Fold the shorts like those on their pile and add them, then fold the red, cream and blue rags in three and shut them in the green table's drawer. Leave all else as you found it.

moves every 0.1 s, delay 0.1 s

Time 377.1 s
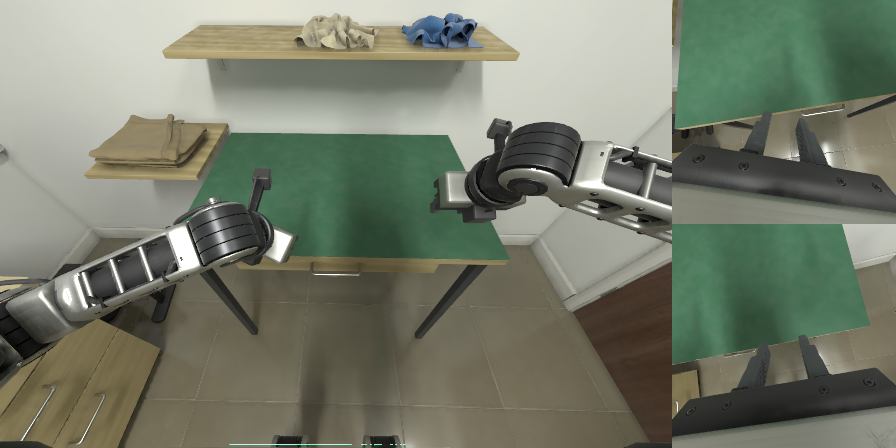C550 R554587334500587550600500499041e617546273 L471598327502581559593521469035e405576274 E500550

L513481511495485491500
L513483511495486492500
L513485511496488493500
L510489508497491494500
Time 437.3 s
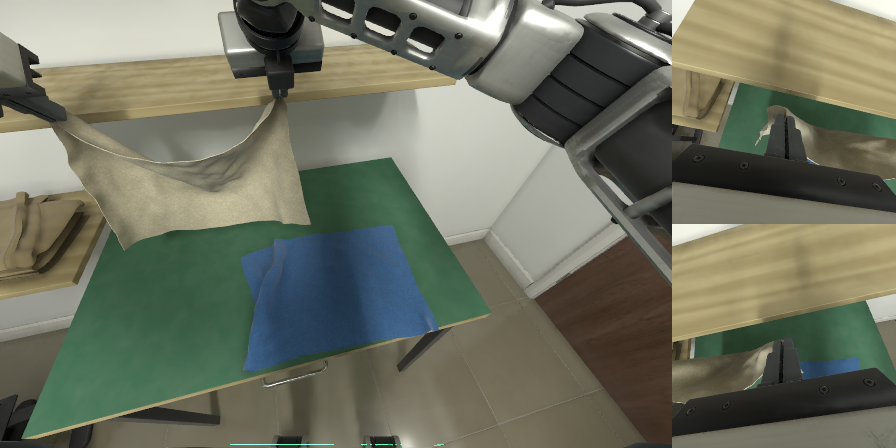C550 R477543358484576563597500525002e554521308 L400543338484577562597500525002e372524246 E500550

L500502501
hold
hold
hold
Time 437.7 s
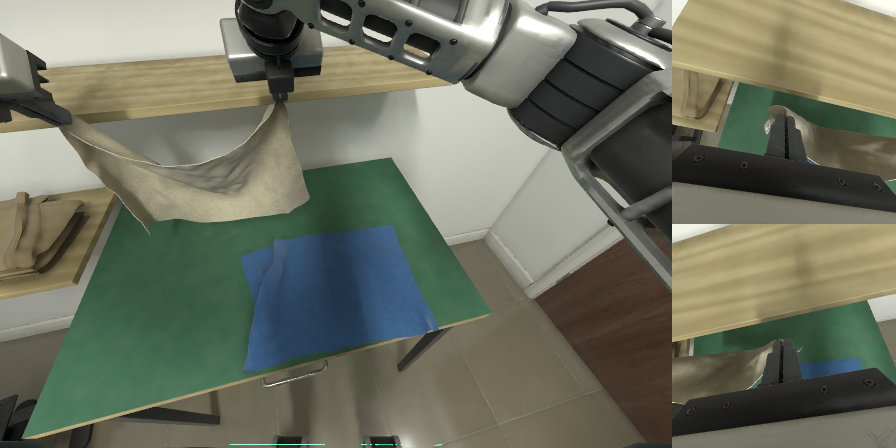C550 R477544358484576563597500525002e554522308 L400544338484577562597500525002e372524246 E500550

hold
hold
hold
hold
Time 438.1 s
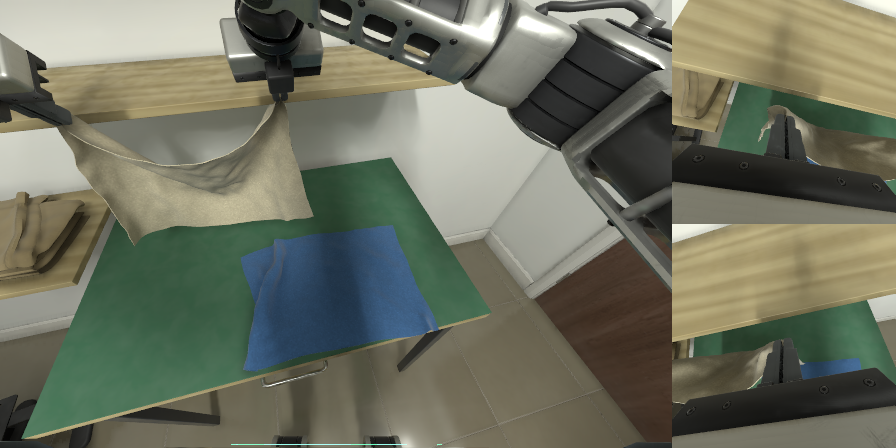C550 R477544358484576563597500525002e554522308 L400544338484577562597500525002e372524246 E500550

hold
hold
hold
hold
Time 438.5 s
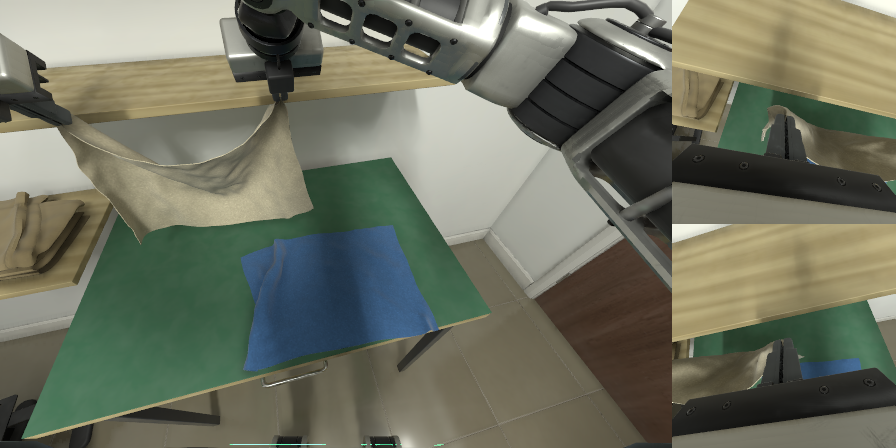C550 R477544358484576563597500525002e554522308 L400544338484577562597500525002e372524246 E500550

hold
hold
hold
hold
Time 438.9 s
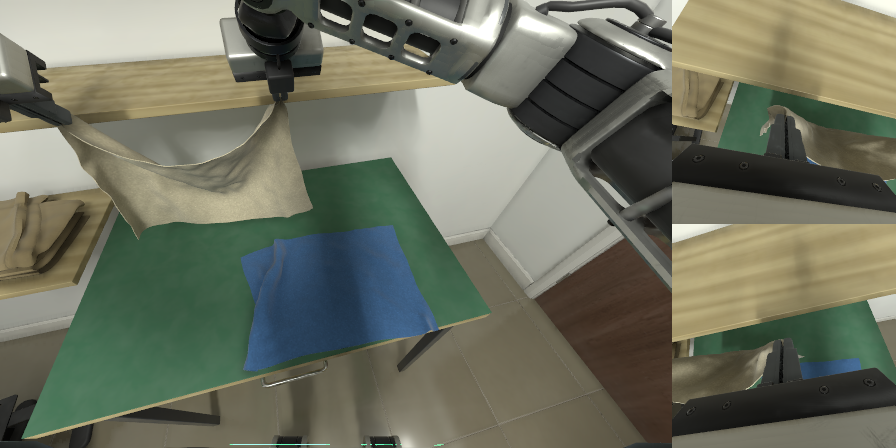C550 R477544358484576563597500525002e554522308 L400544338484577562597500525002e372524246 E500550

hold
hold
hold
hold
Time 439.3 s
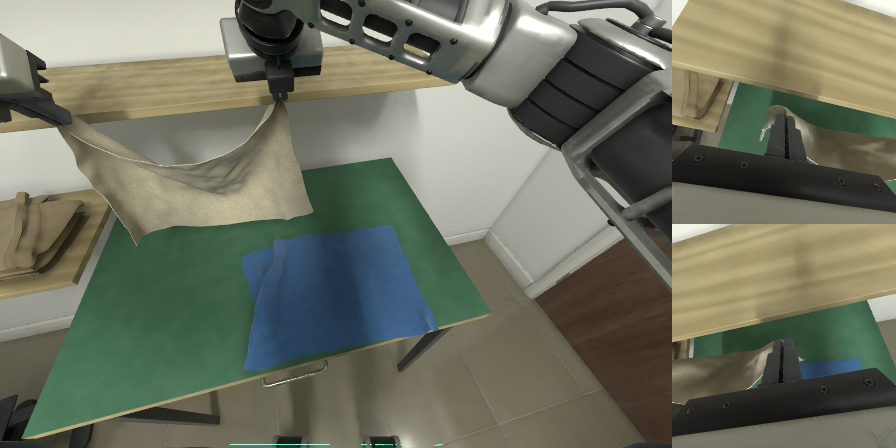C550 R477544358484576563597500525002e554522308 L400544338484577562597500525002e372524246 E500550

hold
hold
hold
hold
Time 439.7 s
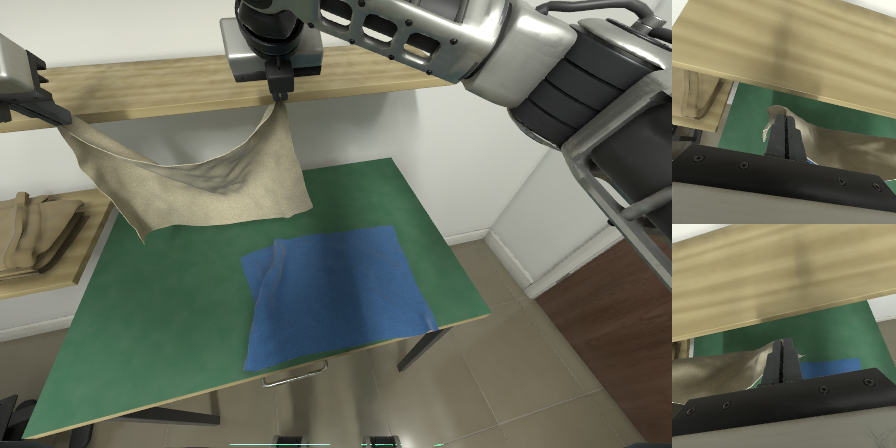C550 R477544358484576563597500525002e554522308 L400544338484577562597500525002e372524246 E500550

hold
hold
hold
hold
